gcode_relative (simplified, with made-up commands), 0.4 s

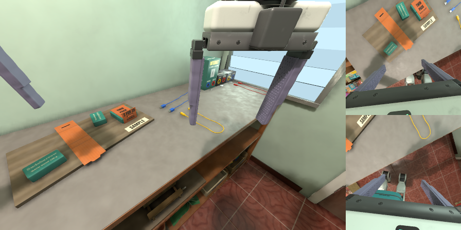R 355 -114 249, 0 0 -100, 0 -100 0, 128. L 362 331 266, 10 -9 -99, 30 -95 11, 128. Base. Camera 158 -2 389, 82 -2 -56, -2 -100 0

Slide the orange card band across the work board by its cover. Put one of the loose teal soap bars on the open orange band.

T2 G91 G1 X-21.2 Y52.1 Z-5.2 A-8.0 B-1.6 C9.3 S128.0
